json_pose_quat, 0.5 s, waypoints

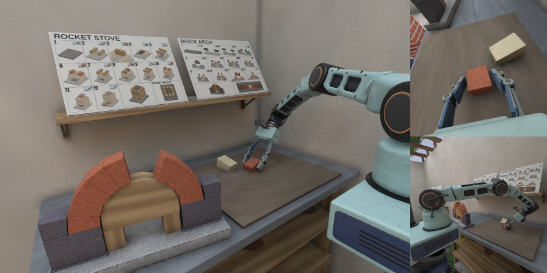R 595 -146 825, -6 68 -73, 100 8 0, 71. Base. Camera -68 524 1222, 81 -51 -27, -54 -84 -5
{"arm": {"position": [0.595, -0.146, 0.825], "rotation": [0.270, -0.631, -0.684, -0.248], "gripper": 0.071}, "base": [0.000, 0.000, 0.000]}

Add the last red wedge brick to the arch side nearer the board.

{"arm": {"rotation": [0.269, -0.634, -0.681, -0.249], "gripper": 0.044}}
